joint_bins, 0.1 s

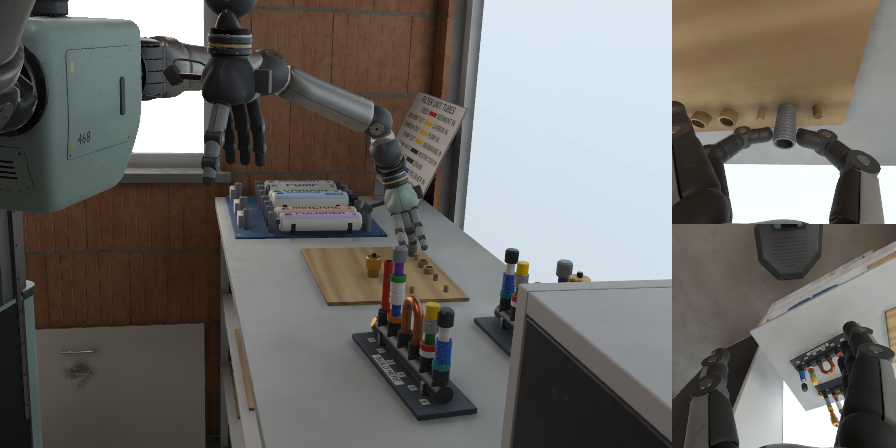R joints 141 25 -103 127 -68 43 104, 361 -65 361, 0 0 -100, 0 100 0, 126, tips 0 -75 145, 23 74 147, 0 74 147, -23 74 147. L joints 90 68 -123 50 -42 23 4, 560 708 42, 35 0 -94, -14 99 -5, 23, tips 0 22 129, 23 -103 129, 0 -19 130, -23 -102 129. Torso joints 800. Base. Camera 711 -1074 573, -18 95 -27, 98 20 4

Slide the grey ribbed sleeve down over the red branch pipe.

128 128 128 128 128 128 128 255 128 128 128 128 128 128 128 128 128 128 128 128 128 128 128 128 128 128 128 34 128 128 128 128 128 128 128 128 128 128 128 128 128 128 128 128
